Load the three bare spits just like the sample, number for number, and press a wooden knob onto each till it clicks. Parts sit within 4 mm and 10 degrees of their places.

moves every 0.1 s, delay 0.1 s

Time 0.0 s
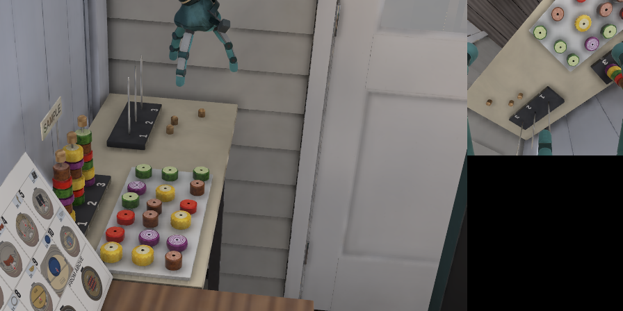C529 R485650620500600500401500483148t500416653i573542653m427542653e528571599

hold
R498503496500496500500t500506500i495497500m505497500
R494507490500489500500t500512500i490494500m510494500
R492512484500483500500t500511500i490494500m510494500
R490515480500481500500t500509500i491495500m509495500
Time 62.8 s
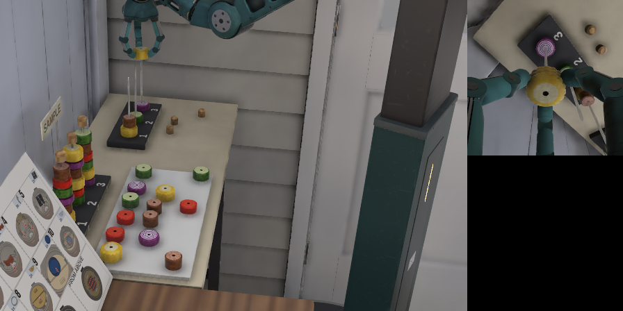C529 R445678706500600500525500403038t500473652i524514652m477513653e504632655

R501530499502500506500i496497498m504498499
R502528499503500512500t500502499i496497498m504498499
R503526499505500516500
R503525499505500518500i496497499m503499499
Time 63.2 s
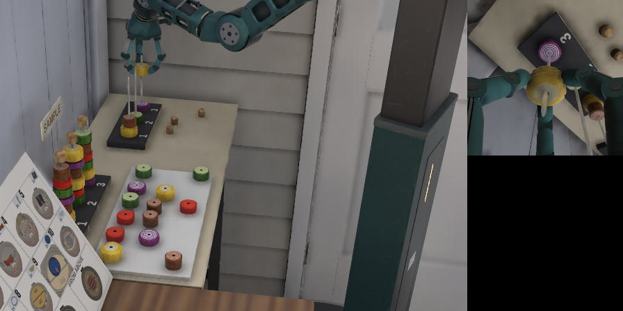C529 R446690706486599504525507403038t500472652i524514652m477513653e513642651

R503526499505500518500
R503527500505500518500i497497499
R503527499505500515500i496497499
R502527499504500512500
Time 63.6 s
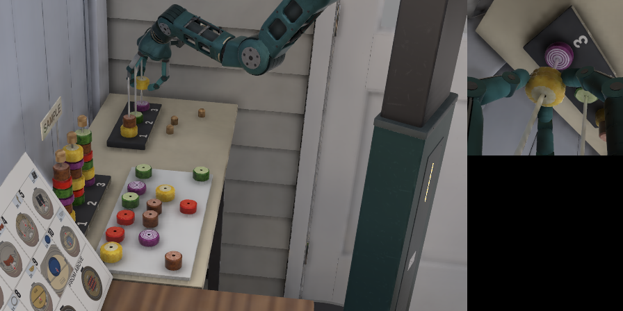C529 R446700706462592510521519404039t500472652i525514652m477514653e525652645

R501524499502500507500
R500519500
R500510500
R500504500
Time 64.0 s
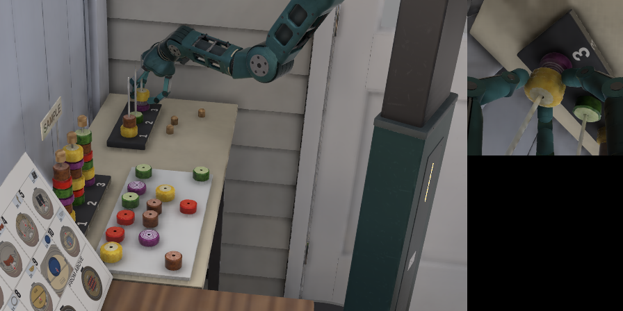C529 R446707706457590512520522405040t500471652i525514652m476514653e527653643

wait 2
Rt500502499i498498499m502499499
R501501500t500501500i500500501m501500500
Rt500499500i501500500m499500500
R501500500t500498500i502501500m499501500
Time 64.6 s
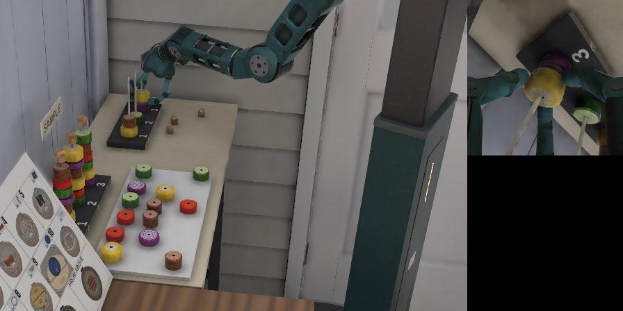C529 R446708706457589512520522405041t500470652i525515652m475514653e528653643

R501497500t500498500i502501500m498501500
R502493500t500497500i503502500m498501500
R503484500t500495500i504502500m494504499
R503472500500499499500t500496500m495503499
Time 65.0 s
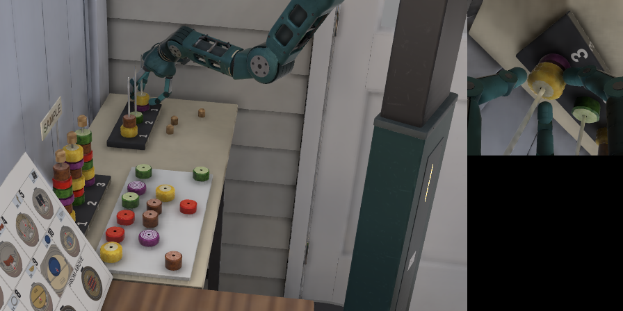C529 R447706706457589512520522405047t500467653i528516652m473515653e529654643

R501458501499497494500
R499447501497494490500
R497441501497492488500
R498443499497492487500
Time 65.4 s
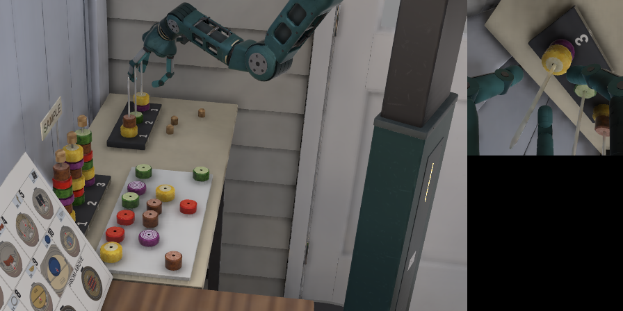C529 R448688706465593508527518406054t500464653i530517652m469518653e523650647

R501454489497491487500i501500500
R505468475498491488500
R509485460499490487500
R512498450499489486500
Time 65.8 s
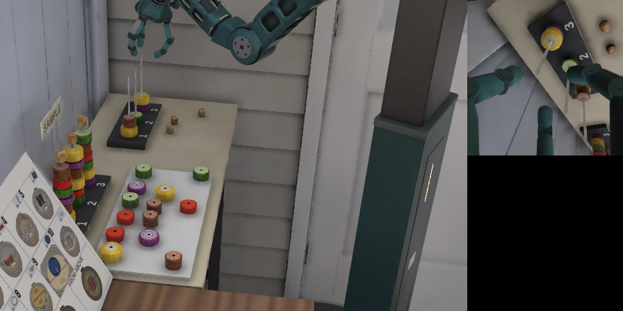C529 R449671699481598502542510410055t500464653i531518652m469518653e516645648

R513506445499488487500
R514511445499487488500
R515515445500487492500
R515516446500487497500
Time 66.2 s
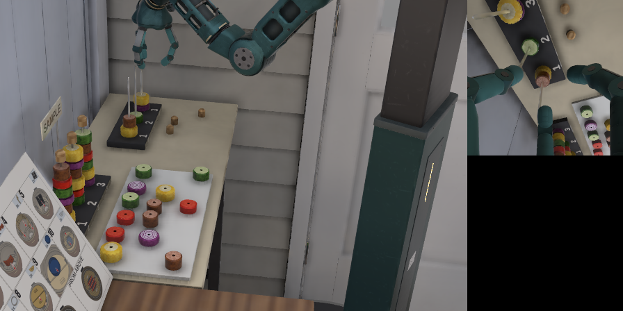C529 R456673677499600500558501419055t500464653i531518652m469518653e519651637

R516517447500487499500
R516518447499486500500
R515519447499486500500
R515519447499486500500
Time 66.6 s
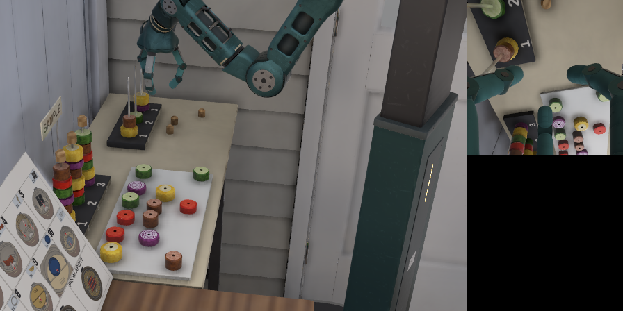C529 R463681654500600501573501432055t500464653i531518652m469518653e532658626

R515520447499487500500
R515520447499487500500
R515520448499487500500
R515520448499488500500
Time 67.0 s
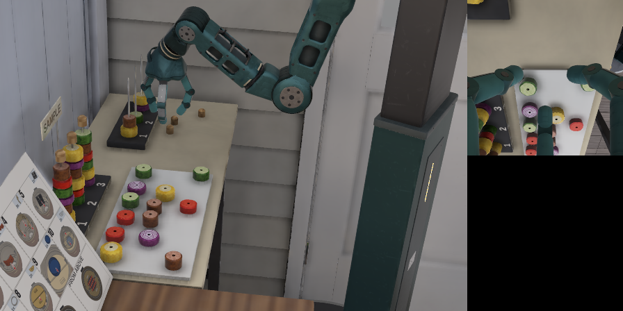C529 R469689632500600500585501447055t500464653i531518652m469518653e544662619

R516521448500489500500
R516521448500489500500
R516521448499489500500
R515521448499490499500
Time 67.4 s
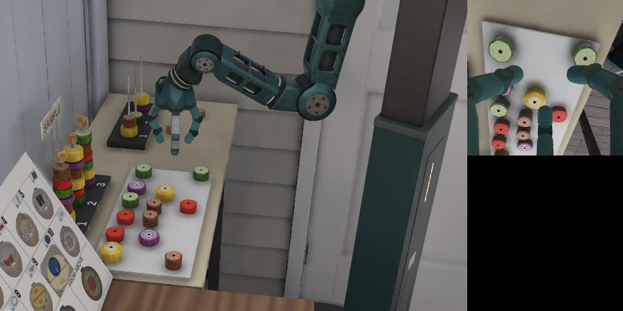C529 R476697610499600501592501462055t500464653i531518652m469518653e554663617

R515521449499492499500
R515521451499493500500
R513517460499494500500
R509512471499496500500
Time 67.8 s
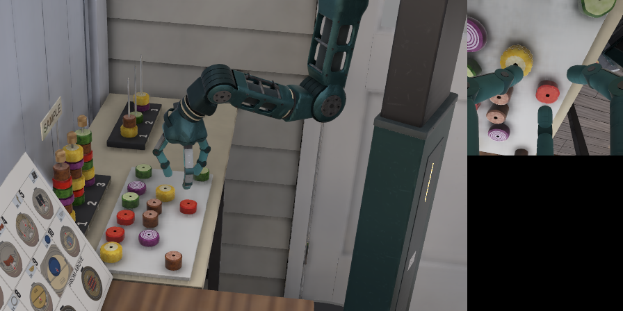C529 R483706590500600501596500473055t500464653i531518652m469518653e556664616

R504506485
hold
hold
hold
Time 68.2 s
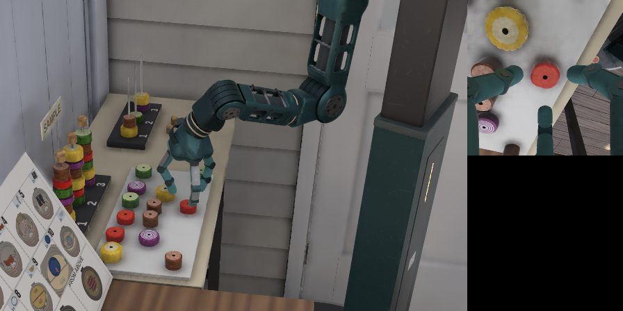C529 R485708584500600500597500475055t500464653i531518652m469518653e556664616

hold
R500511500t500503500i498499500m503499500
R500521500t500505500i496498500m504497500
R500522500t500505500
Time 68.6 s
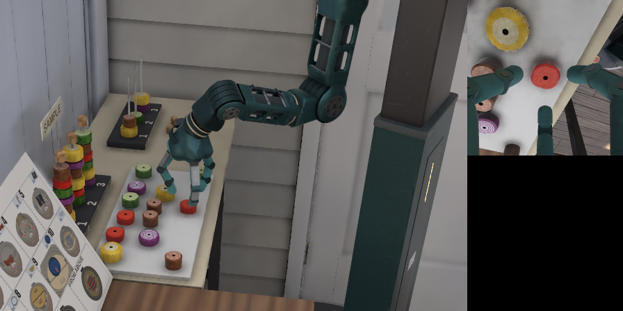C529 R485711584500600500597500475053t500466653i530517652m470517653e556664616

R500517500t500505500i496498500m504497500
R500509500t500505500i496498500m504497500
R500503500t500505500i496498500m504497500
Rt500505500i496498500m504498500
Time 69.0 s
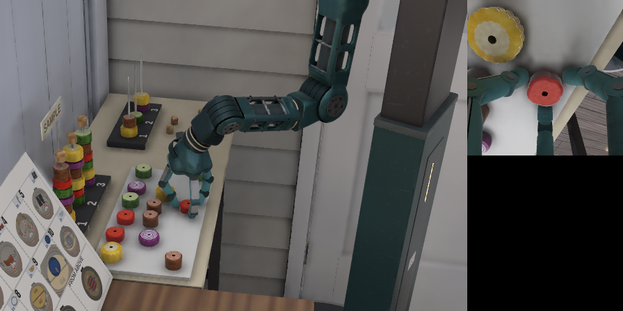C529 R485717584500600500597500475041t500472652i526515652m475515652e557664616

Rt500505500i496498500m504497500
Rt500505500i496498500m504497500
Rt500502499i498499499m502499499
R500499500t500505498i494497498m506496497
R500489500t500505497i493496497m508496496
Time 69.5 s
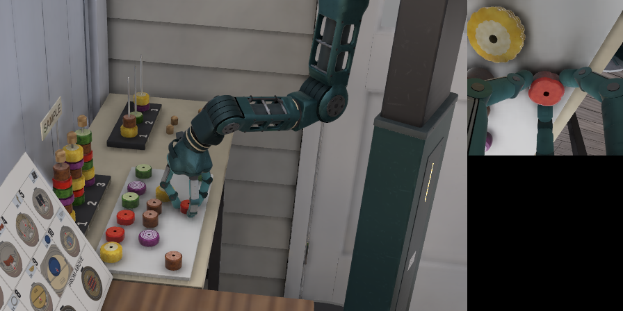C529 R485717584500600500597500475035t500476653i523513652m477513653e557664616

R499476502m507496497
R496463509500502500500
R493456518500505500500
R489457530500508500500
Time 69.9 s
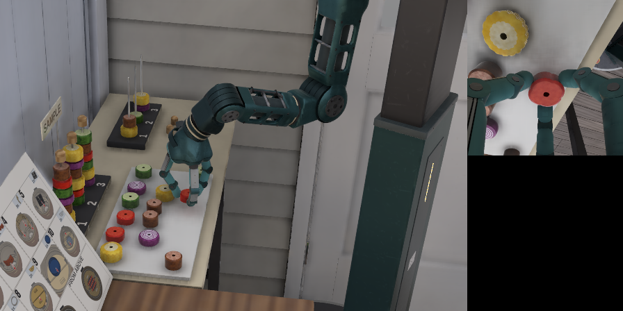C529 R484706587500600500596500473033t500476652i522513652m478513652e555664616

R485464539501510499500
R482469544501511499500
R482473547500511500500
R482476548500512500500
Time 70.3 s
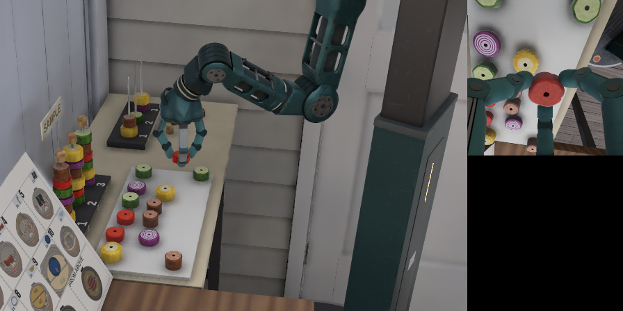C529 R477691603500600500592500460033t500476652i522513652m478513652e548663615

R482478549501513500500
R481480550501514500500
R480482550501514500500
R480483550501514500500
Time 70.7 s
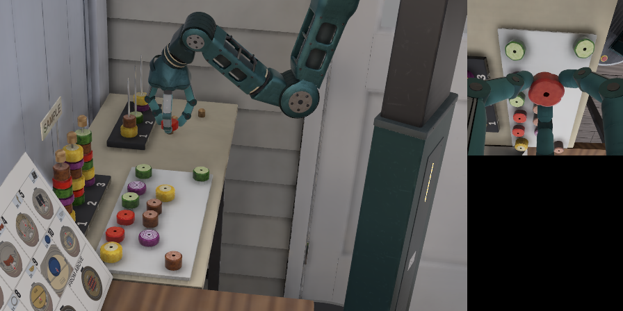C529 R469682623500600499582500443033t500476652i522513652m478513652e537660618

R480484550501514500500
R481485551501514500500
R481486552501514500500
R480488552500514500500
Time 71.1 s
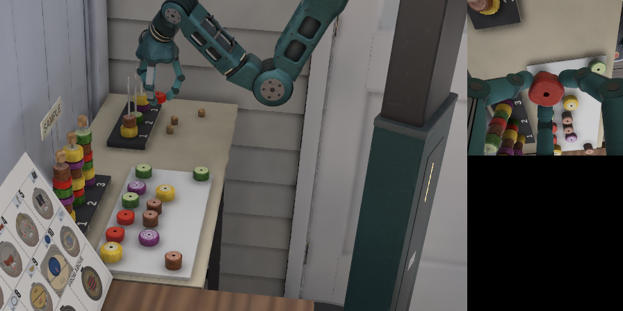C529 R461676644500600500569500428033t500476652i522513652m478513652e524655625

R480489551500513501500
R480491552501512501500
R480493552501511500500
R480496552501510500500
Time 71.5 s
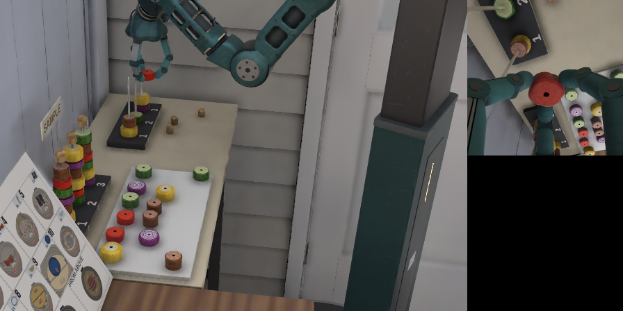C529 R452671666500600499554499416033t500476652i522513652m478513652e513648635

R481499549501509500500
R485504540501506501500
R490506528501504501500
R495505514
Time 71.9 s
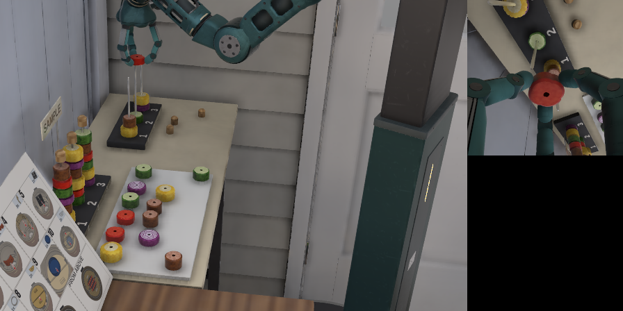C529 R445672685500600500545499411033t500476652i522513652m478513652e507640644

hold
hold
hold
hold
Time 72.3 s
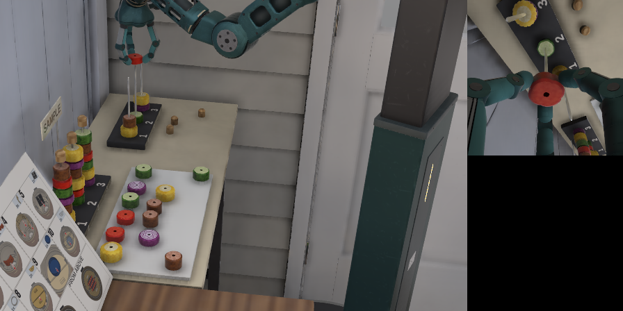C529 R444673687500600500544500410033t500476652i522513652m478513652e507640645

hold
R500504500t500503499m505497498
R500508500i495497498
R500511500
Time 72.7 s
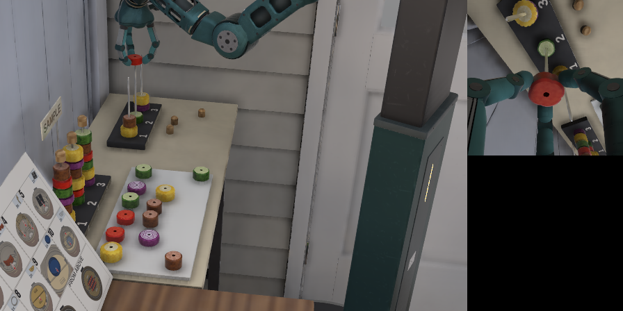C529 R444674687500600500544500410033t500476652i522513652m478513652e507640644

R500513500t500503499i496498498m504498498
R500519500m504498499
R500525500500500501500t500502500m503498499
R501526500500500507500
